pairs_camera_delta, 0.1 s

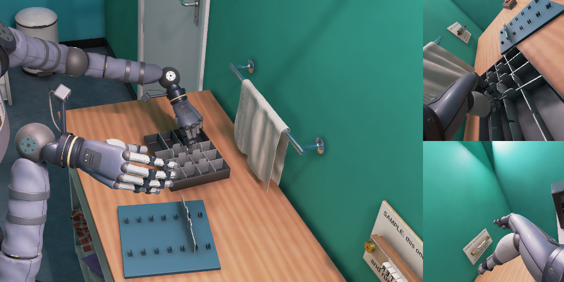R -105 33 1097, 82 7 57, 53 28 -80, 96, tips 15 -12 123, 21 106 124, 4 106 125, -13 107 122, -28 104 102. L -77 4 1943, 11 82 57, -52 -44 73, 3, tips 15 -34 125, 16 -60 126, 7 -44 65, -10 -41 58, -22 -41 53. Base. Camera 1227, 8 -80 -60

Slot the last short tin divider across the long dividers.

R: position x=+0 y=+0 z=+0 | L: position x=+0 y=+0 z=+0 grip=+1 thumb thumb_x=+0 thumb_y=+0 thumb_z=+0 index index_x=+0 index_y=-1 index_z=+0 middle middle_x=+0 middle_y=+0 middle_z=+4 ring ring_x=+0 ring_y=+1 ring_z=+3 little little_x=+1 little_y=+1 little_z=+5 | base forward=+0 left=+0 turn_left=+0.0
